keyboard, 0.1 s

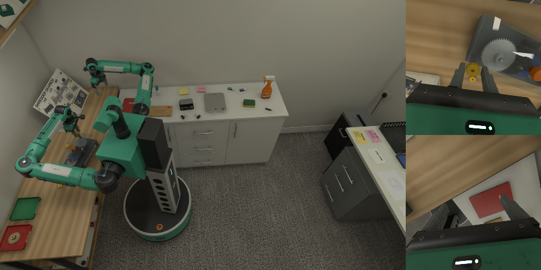R -751 1192 1362, -1 100 0, 28 0 96, 110. L -851 1268 1004, 0 100 0, 0 0 -100, 34. Base. Camera 1406, 0 79 61, 100 0 0

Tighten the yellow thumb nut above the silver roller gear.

L> q12
